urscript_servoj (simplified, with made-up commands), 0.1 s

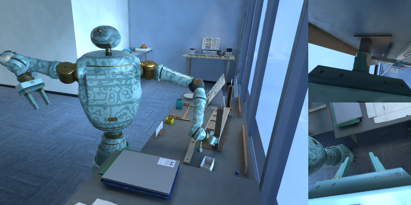R joints 58 111 -38 135 145 -77 -7, 327 -333 381, 25 40 -88, 84 -54 -1, 56. L joints 79 61 -120 83 85 -110 9, 354 601 77, -29 78 -55, -94 -35 -1, 0. Torso joints 317. Base. Camera 1350 -38 744, -91 23 -35, 24 97 2
right: servoj([1.0192, 1.9334, -0.6628, 2.3636, 2.5277, -1.3495, -0.1271])
right: rq_move(125)
left: servoj([1.3772, 1.0678, -2.0991, 1.4569, 1.4916, -1.9272, 0.1643])
left: rq_move(255)
set_torso([0.317])
set_base([0.000, 0.000, 0.0000])

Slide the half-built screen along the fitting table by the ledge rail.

right: servoj([1.0241, 1.9405, -0.6627, 2.3724, 2.5297, -1.3462, -0.1259])
left: servoj([1.3681, 1.0855, -2.1074, 1.4509, 1.4869, -1.9241, 0.1604])
set_base([0.000, 0.000, 0.0001])
